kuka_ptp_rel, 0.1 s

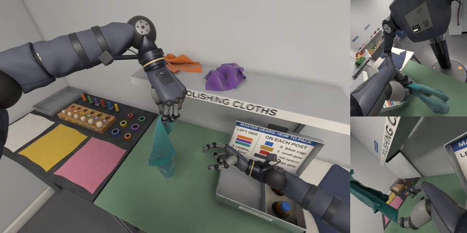R joints 11 57 -42 106 155 -23 -26, 452 -129 210, -10 98 -17, 99 10 0, 60, tips 15 9 125, 24 84 125, 6 84 125, -10 40 66, -21 39 59. L joints 103 24 -89 85 137 -89 -76, 448 25 421, 0 0 -100, 76 65 0, 0, tips 14 -44 124, 25 -47 125, 5 -49 126, -10 -43 56, -22 -42 51. Torso joints 804. Head 0 43. Camera 133 0 721, 73 0 -68, 0 -100 0

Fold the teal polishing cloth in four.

R: PTP_REL {A1 -0.06, A2 0.01, A3 0.05, A4 0.00, A5 0.03, A6 -0.03, A7 -0.03}
R: GRIP(59.8)
